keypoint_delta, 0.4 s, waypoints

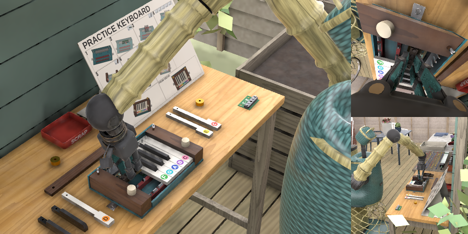R -117 987 1077, 19 95 24, -80 0 60, 15. Camera 1049, 0 61 79, 100 0 0

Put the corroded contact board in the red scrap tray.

R500479500488500508511500490
